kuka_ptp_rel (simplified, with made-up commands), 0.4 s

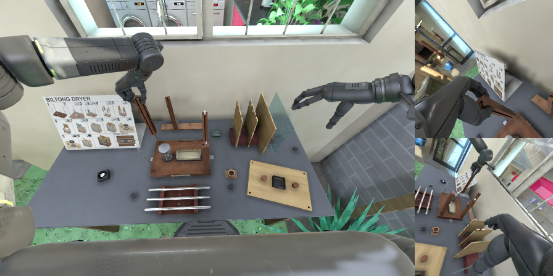R joints 108 91 -102 110 123 -57 -44, 386 -346 374, 12 17 -98, 56 80 21, 96, tips 15 -12 123, 21 106 124, 4 106 125, -13 107 122, -28 104 102. L joints 106 30 -111 88 75 -103 129, 528 248 333, 1 4 -100, -24 -97 -4, 18, tips 15 -29 124, 24 -62 125, 6 -62 125, -10 -43 56, -22 -42 51. Torso joints 370. Base. Head -2 54. Camera 66 -4 712, 58 -2 -81, -3 -100 0

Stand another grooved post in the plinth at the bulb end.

R: PTP_REL {A1 0.04, A2 -0.01, A3 0.05, A4 0.08, A5 -0.07, A6 -0.02, A7 0.14}
L: PTP_REL {A1 -5.58, A2 -3.39, A3 -1.76, A4 -6.83, A5 2.93, A6 0.38, A7 8.58}
L: GRIP(3.0)
